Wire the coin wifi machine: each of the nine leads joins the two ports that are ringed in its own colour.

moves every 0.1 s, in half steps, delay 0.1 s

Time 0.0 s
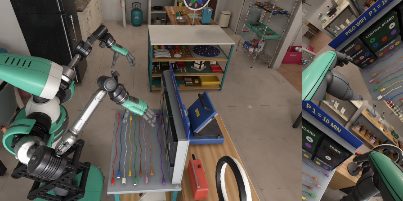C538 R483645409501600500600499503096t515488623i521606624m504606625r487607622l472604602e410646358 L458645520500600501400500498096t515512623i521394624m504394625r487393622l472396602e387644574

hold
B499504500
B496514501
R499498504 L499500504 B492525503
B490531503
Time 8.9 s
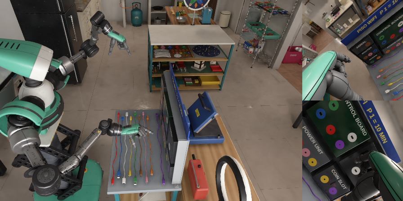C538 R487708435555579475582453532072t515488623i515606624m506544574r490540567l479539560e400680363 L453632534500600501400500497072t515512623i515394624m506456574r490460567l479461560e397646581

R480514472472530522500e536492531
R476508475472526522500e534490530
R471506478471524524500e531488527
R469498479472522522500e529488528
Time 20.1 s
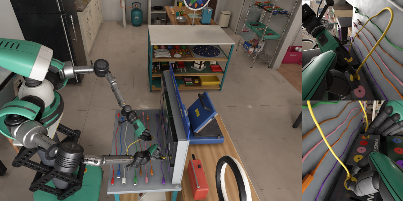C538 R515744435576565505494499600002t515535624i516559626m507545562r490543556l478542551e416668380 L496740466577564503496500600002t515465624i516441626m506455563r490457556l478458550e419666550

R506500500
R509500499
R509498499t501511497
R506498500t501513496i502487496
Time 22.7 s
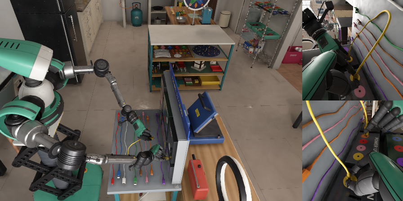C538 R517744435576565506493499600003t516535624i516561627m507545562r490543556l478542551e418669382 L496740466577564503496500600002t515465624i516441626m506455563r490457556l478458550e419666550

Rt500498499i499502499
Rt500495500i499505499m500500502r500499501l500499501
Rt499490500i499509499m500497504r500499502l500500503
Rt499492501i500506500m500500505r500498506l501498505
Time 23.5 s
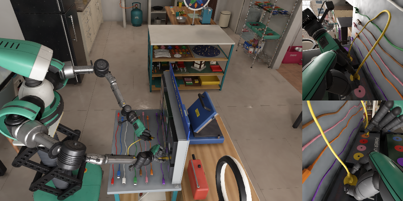C538 R517745435576565506493499600016t515525625i515569625m506542571r490541563l478539557e418669382 L496740466577564503496500600002t516465624i516441626m506455563r490457556l478458550e419666550

R485488499r500500502l500500502 L490482492
R473480498r500500501 L484468484
R453472495m500501501 L495474469499502497500
R439466488501502498500 L513494460
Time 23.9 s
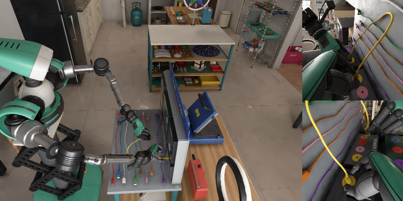C538 R513742435576565506493499600016t515525625i515569625m506543573r490540566l478539560e414665377 L495736464577564503497500600002t516465624i516441626m506455563r490457556l478458550e419663549

R433472474 L526522464
R435482460500502500500 L535538478501500498500
R449496458500502500500 L537540489t502489497i501510497
R468504464 L537530495t502487496i501512496
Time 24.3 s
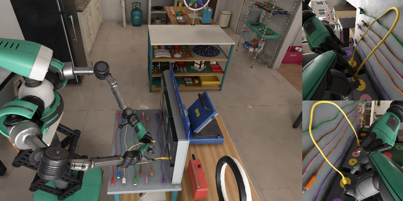C538 R500737428577564505494499600017t515525625i515569625m506544574r490540566l478539560e404661364 L501741458578563502497500600002t516465624i516441626m506455563r490457556l478458550e421669540

R494514479 L532520498t502485495i502514495
R513518492 L527512500t501490497i501509497
R515514499 L516506501
hold
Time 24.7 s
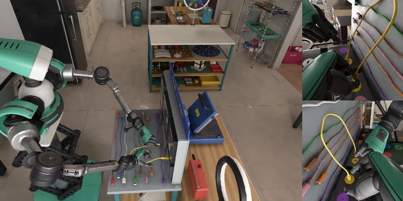C538 R499740424577564505495499600017t515525625i515569625m506544574r490540566l478539560e403663363 L507745457578563502497500600002t516465624i516441626m506455563r490457556l478458550e421672535

hold
hold
hold
hold
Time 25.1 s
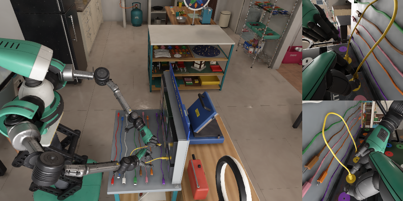C538 R499740424577564505495499600017t515525625i515569625m506544574r490540566l478539560e403663364 L507745457578563502497500600002t516465624i516441626m506455563r490457556l478458550e421673535

L508500501500504500500
L515498501499506502500
L517496499t500491497i502510497
L515496501500502500500
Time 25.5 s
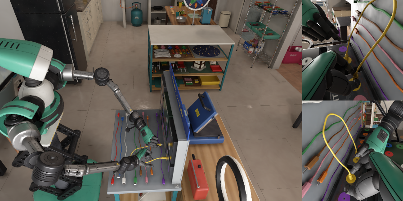C538 R499740424577564505495499600017t515525625i515569625m506544574r490540566l478539560e403663364 L509745457577563500500501600002t516465624i516441626m506455563r490457556l478458550e421672533

L511498499
L508500501
L508500501
L508500501
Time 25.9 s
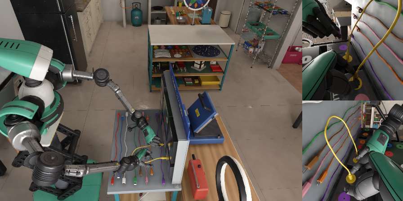C538 R499740424577564505495499600017t515525625i515569625m506544574r490540566l478539560e403663364 L512745457577563499500501600002t516465624i516441626m506455563r490457556l478458550e422672531

L508498501
L508498502t500490497i501511497
L508498502t499488496i501513496
Lt499486496i502515495
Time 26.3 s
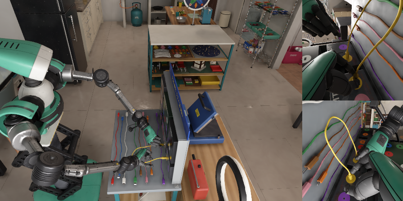C538 R499740424577564505495499600017t515525625i515569625m506544574r490540566l478539560e403663364 L513745457577563499501501600002t517465624i516441626m506455563r490457556l478458550e422672530

Lt500484495i503517494
Lt500483494i503518493
Lt500481493i503520492
L505498504t501475489i504526488
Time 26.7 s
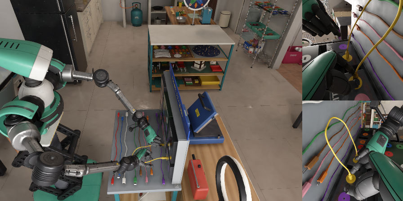C538 R499740424577564505495499600017t515525625i515569625m506544574r490540566l478539560e403663364 L513745457577563499501501600001t516464624i516441626m506455563r490457556l478458550e422672529

L509500505t502470486i506531485
L512500508
L514500509i505531484
L516498509
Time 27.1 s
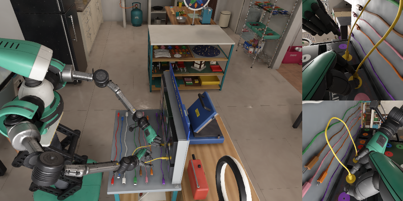C538 R499740424577564505495499600017t515525625i515569625m506544574r490540566l478539560e403663364 L513746457577564499501501600000t516463624i516441626m506455563r490457556l478458550e422673529

L519498513
L522498516
L522500516
L522498516
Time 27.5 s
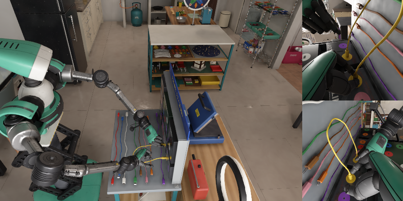C538 R499740424577564505495499600017t515525625i515569625m506544574r490540566l478539560e403663364 L515746457577564498502501600000t516463624i516441626m506455563r490457556l478458550e422673527

hold
L523496514
hold
hold
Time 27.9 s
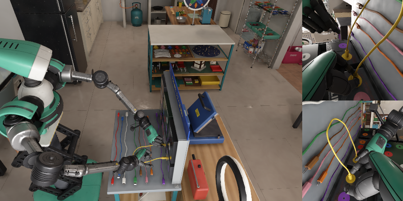C538 R499739424577564505495499600017t515525625i515569625m506544574r490540566l478539560e403663364 L515746457577564498502501600000t517463624i516441626m506455563r490457556l478458550e421673527

hold
L510498508501498498500
L499500502500500500500t501479491i505526489
L497500501t500492497i501509497
Lt501500500i500499500
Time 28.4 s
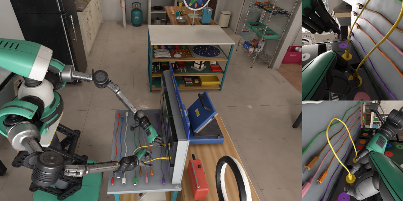C538 R499740424577564505495499600017t515525625i515569625m506544574r490540566l478539560e404663364 L515746457577564498502501600000t517463624i516441626m506455563r490457556l478458550e422673528

L499498502t501501500i500499500
R500500500498504499500t500498500i500502500 L497496501t501502500i500499500
R502502494498514499500t500492500i500508500 L485488501t500502500i500499500
R504502489500526500500t500489500i500511500 L467478504500498500500t500505500i500495499m500500502r500501501l500501501
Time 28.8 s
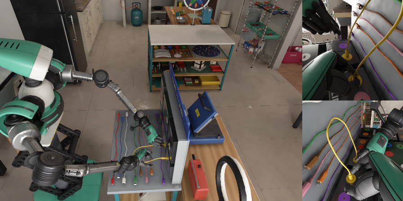C538 R500740424577564503497500600018t515524625i515570625m506544574r490540566l478539560e403663363 L514745458577564498502501600004t517465624i515438627m507455563r490457556l478458550e422671530

R503502484500534500500 L448468512500490500500t499509500i500492499m500500504r500500503l501503503
R505504485501536498500 L437464526500482500500t498508500i499494499m500501504r500501505l500501504
R507506485501538498500 L449472553500472500500m500501507r500503505l501502504
R507506485500538500500 L468488578500464500500t499499501i500504500m500501508r500503507l500501506e487488565
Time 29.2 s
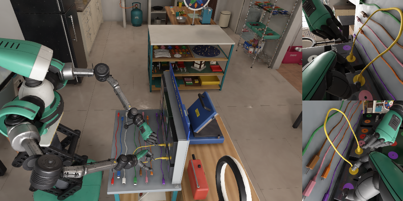C538 R501741420575564484521499598033t515514625i515580625m506544574r490540566l478539560e401669362 L503739462577564505493501600015t516473624i515431625m507456567r490458560l478460554e420665545

R509504486498538499500 L485502590499462502500t500492499i501508499m500500505r500501505
R510504489498538499500 L494506590499462502500t499498500i500502500m500500503r500500504
R510504489500540500500 L497506587502460501500i500501500
R508506488500538500500 L497508585502460501500
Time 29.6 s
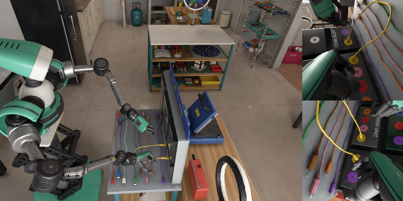C538 R502742417568564464548499588033t515514625i515580625m506544574r490540566l478539560e402673363 L500739481572564526466501594009t515470624i515435625m507457574r490460566l478461559e417666555

R508506488500538500500 L496506583500462500500e489502526
R508504488498538499500 L498506583500462500500
R508506488498538499500 L499506582502462501500
R510506489500538500500 L498508583502460501500
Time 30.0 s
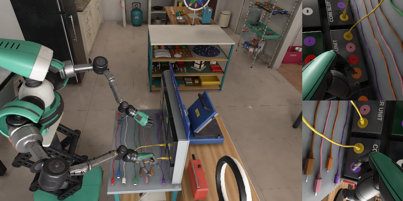C538 R504744413555564446570499571033t515514625i515580625m506544574r490540566l478539560e406677368 L499740500562564545441501580011t515472624i515435625m507457574r490460566l478461559e414667561

R510510489500538500500e528512537 L498508583500460500500e491504516
R510510489498538499500e529510541 L499510586500462500500e491502514
R512510489498538499500 L505514588502462501500e492508510
R515512492500538500500 L510522585502462501500e497514503
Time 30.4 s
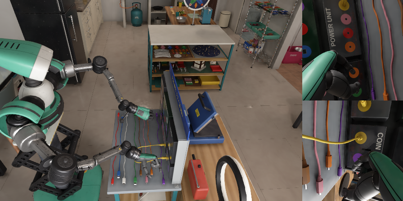C538 R505746410537564433587500549033t515514625i515580625m506544574r490540566l478539560e411680376 L498742519547565561420501561011t515472624i515435625m507457574r490460566l478461559e412668564

R519514494500538500500 L526530568500468500500
R520514496498536499500 L541534543500474500500
R521514499500528500500 L542532520500482500500
R521516500500516500500 L535526507500490500500
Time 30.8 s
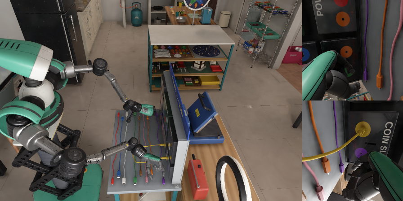C538 R509749409518564426597500523033t515514625i515580625m506544574r490540566l478539560e417684388 L504749532531565569409500541011t515472624i515435625m507457574r490460566l478461559e414673559

R513508500501508498500 L521514500501496498500
hold
hold
hold
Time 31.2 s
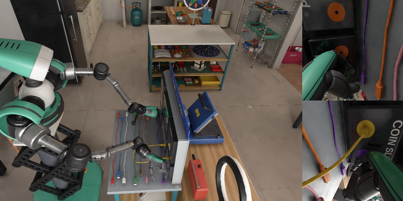C538 R511751409514565425598499518033t515514625i515580625m506544574r490540566l478539560e418685391 L508752532529564571408500538011t515472624i515435625m507457574r490460566l478461559e415676556

R500500500 L504510499
L511520499499502502500
L509526499
L504524499
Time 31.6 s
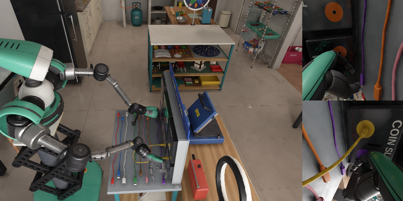C538 R511751409514565425598499518033t515514625i515580625m506544574r490540566l478539560e418685391 L509755532529565570408500539011t515472624i515435625m507457574r490460566l478461559e416678554

L500520500
L500516500m499499501
L497510501
L494504500
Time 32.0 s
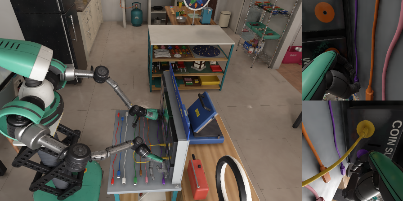C538 R511751409514565425598499518033t515514625i515580625m506544574r490540566l478539560e418685391 L509759532530565570408500539011t515472624i515435625m506457574r490460566l478461559e416680553

L486502498500494500500
L480500496500490500500e502496494
L478500495500486500500e502496492
L478498497500484500500
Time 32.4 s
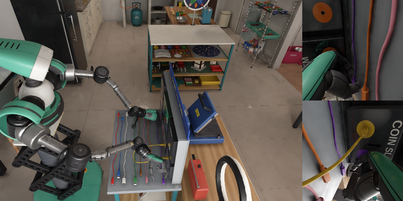C538 R511750409514565425598499518033t515514625i515580625m506544574r490540566l478539560e418685391 L506759532527565571406500535011t515472624i515435625m506456575r490460566l478461559e416680552

L478500497500482500500
L484498497500482500500
L492488498502482501500
L499478502502482501500t501500500
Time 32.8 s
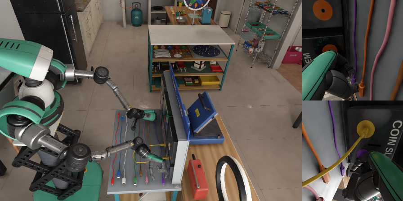C538 R511751409514565425598499518033t515514625i515580625m506544574r490540566l478539560e418685391 L502759531517565574403500523011t514472624i515435625m506456575r490460566l478461559e416681550

L507468511500478500500
L510468520499474502500
L513476525500474500500
L510486526500478500500
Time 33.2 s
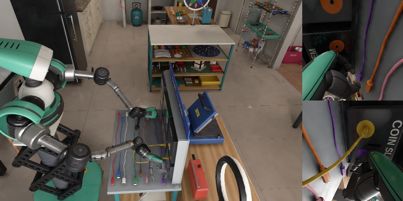C538 R511751409514565425598499518033t515514625i515580625m506544574r490540566l478539560e418685391 L503753534504565576400499506011t515472624i515435625m506456575r490460566l478461559e418680546

L505494516500486500500
L502496507
hold
hold
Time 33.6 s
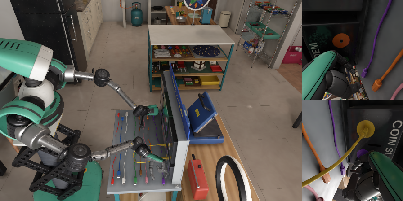C538 R511751409514565425598499518033t515514625i515580625m506544574r490540566l478539560e418685391 L504752537497565576400499497011t515472624i515435625m506456575r490460566l478461559e418680544

hold
R503508499 L506508500500504500500
R507518498497498501500 L511518499501508498500
R506526500 L509526499
R503528499500500500500 L504528501500502500500
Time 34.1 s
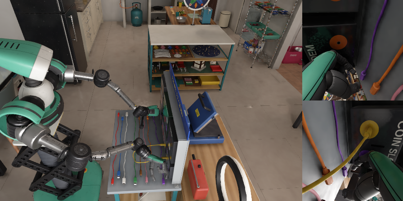C538 R512754408515564424598500519033t515514625i515580625m506544574r490540566l478539560e418687394 L506755537501565576400500501011t515472624i515435625m506456575r490460566l478461559e418682543

R500524500 L502524501
R500518500t500505500i500497500 L500518500t500498500i500503500
Rt500507500i500495500 L500510500t500496500i500505500
R498504499i500495500 L499508502i500505500
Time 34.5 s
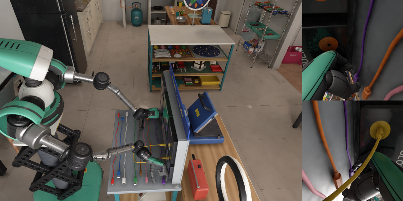C538 R512758408514564425598500518029t514517625i515578625m506544574r490540566l478539560e418689396 L506759537500565576400500501008t515470624i515437626m506456575r490460566l478461559e417685540

Rt501505500i500495500 Lt500496500i501505500
R498502499t500505500i500495500 L498502499t500496500i501506500
Rt501505500i500495500 Lt500496500
Rt501506500i500495500 Lt500496500i501508499
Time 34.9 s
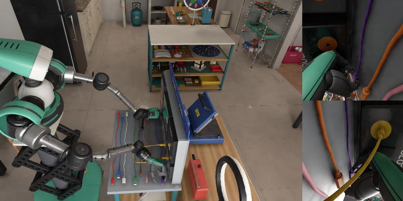C538 R512758408515564425598499519021t514523625i515573626m506544574r490540566l478539560e418689395 L506759537501565576400500501003t515466624i515440627m506456575r490460566l478461559e417685540

R498500499t501506500i500494500 Lt500497499i501507498m500500499r500500499
Rt501506500i500494500 Lt501492497i502512496m500500497r500500497l501499498
Rt501506500i500494500 Lt502488496i503515494
Rt501506500i501493500 Lm500500497r500500497l501499497
